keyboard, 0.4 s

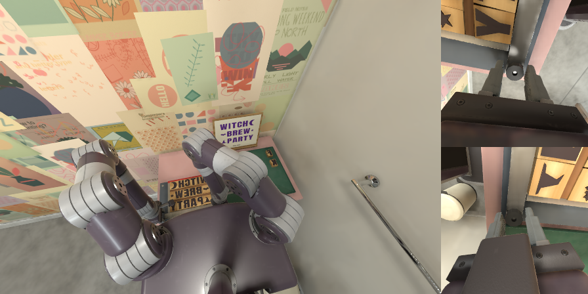R -3 852 219, 0 100 0, -50 0 87, 38. L -312 852 154, 0 100 0, 24 0 -97, 38. Base. Head -12 54. Camera 896, 0 81 58, 100 0 0

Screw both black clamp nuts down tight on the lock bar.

R> s1 q47 L> q48
